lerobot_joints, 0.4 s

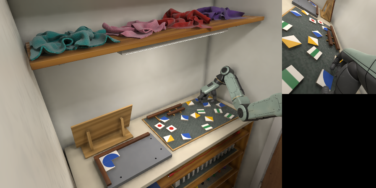R joints 26 40 76 40 -111 -73, 671 -146 31, 0 0 -100, 44 90 0, 34, tips 20 19 135, 21 93 136, 8 52 89, -14 49 79. Torso joints 531. Camera -152 783 769, 79 -38 -48, -46 -89 -6
{"j1.pos": 25.6, "j2.pos": 40.3, "j3.pos": 76.4, "j4.pos": 40.3, "j5.pos": -110.6, "j6.pos": -72.9, "grip.pos": 30, "thumb_x.pos": 20.4, "thumb_y.pos": 19.3, "thumb_z.pos": 134.7, "index_x.pos": 20.8, "index_y.pos": 93.2, "index_z.pos": 135.8, "middle_x.pos": 7.8, "middle_y.pos": 52.2, "middle_z.pos": 89.2, "ring_x.pos": -13.6, "ring_y.pos": 48.5, "ring_z.pos": 79.3, "t1.pos": 531.3}

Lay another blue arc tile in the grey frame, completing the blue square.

{"j1.pos": 25.5, "j2.pos": 39.4, "j3.pos": 74.1, "j4.pos": 39.3, "j5.pos": -108.5, "j6.pos": -74.8, "grip.pos": 30, "thumb_x.pos": 19.9, "thumb_y.pos": 19.7, "thumb_z.pos": 133.9, "index_x.pos": 20.8, "index_y.pos": 93.5, "index_z.pos": 135.9, "middle_x.pos": 7.8, "middle_y.pos": 52.2, "middle_z.pos": 88.8, "ring_x.pos": -13.6, "ring_y.pos": 48.7, "ring_z.pos": 79.1, "t1.pos": 531.2}
